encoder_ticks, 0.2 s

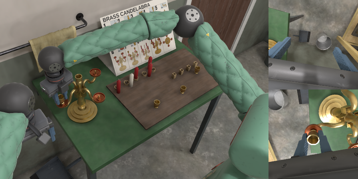R joints 119 -2 -105 81 -60 82 65, 706 284 193, 2 -3 -100, 19 -98 3, 27. L joints 158 79 -125 123 117 -110 45, 498 470 301, 0 0 -100, 0 100 0, 110. Torso joints 442. Base. Camera 21 532 1019, 50 -46 -74, -62 -78 7
3402,2028,858,2967,1363,2982,2791,27,3845,2947,622,3447,3380,795,2559,110,442,0,0,2048

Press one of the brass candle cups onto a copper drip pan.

3395,2026,852,2970,1359,2975,2793,15,3844,2946,622,3445,3381,795,2558,110,442,0,0,2048
